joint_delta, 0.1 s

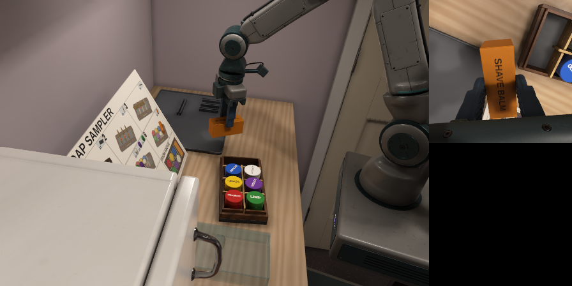R joints 22 23 24 111 -12 48 -33, 517 -23 990, 0 0 -100, -65 76 -1, 35. Torso joints 531. Camera 286 813 1521, 24 -78 -58, -94 -34 7

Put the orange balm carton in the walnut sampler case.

R465455486572522467621494
